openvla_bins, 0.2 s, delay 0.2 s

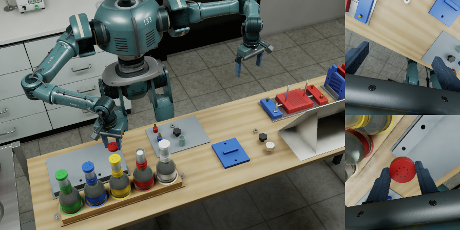R -236 121 1595, 4 72 69, -97 -14 20, 43. L 322 -198 1712, 3 73 68, -81 42 -41, 110. Base. Camera 2169, -3 -72 -69

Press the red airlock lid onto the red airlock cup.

152 122 101 128 128 128 77 128 128 128 128 128 128 255 128 128 128
